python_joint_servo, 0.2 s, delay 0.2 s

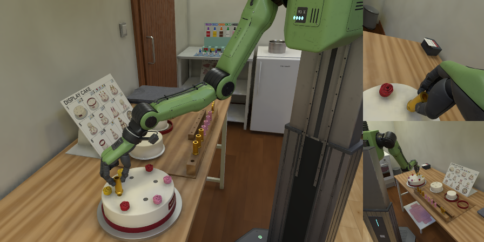R joints 24 8 62 -48 11, 629 -248 141, 4 -2 -100, 98 -20 4, 13, tips 15 32 124, 23 61 125, 6 59 125, -10 43 56. Torso joints 930. Base. Camera 856 431 676, -52 -73 -44, -81 59 -3
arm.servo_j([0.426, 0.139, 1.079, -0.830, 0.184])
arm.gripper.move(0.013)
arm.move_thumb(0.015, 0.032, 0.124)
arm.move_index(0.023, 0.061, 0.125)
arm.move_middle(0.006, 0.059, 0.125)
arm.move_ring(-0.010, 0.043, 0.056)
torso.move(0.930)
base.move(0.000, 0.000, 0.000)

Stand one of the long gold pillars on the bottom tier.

arm.servo_j([0.437, 0.136, 1.018, -0.778, 0.175])
arm.gripper.move(0.000)
arm.move_thumb(0.016, 0.048, 0.119)
arm.move_index(0.022, 0.053, 0.122)
arm.move_middle(0.006, 0.051, 0.121)
